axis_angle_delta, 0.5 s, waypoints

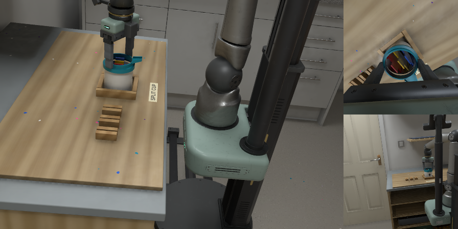R 363 96 110, 0 0 -100, -52 -86 0, 78. Camera 267 1041 569, -6 -83 -55, -99 0 12

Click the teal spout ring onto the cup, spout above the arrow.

position: 0.0 0.0 -2.0; gripper: 6.8
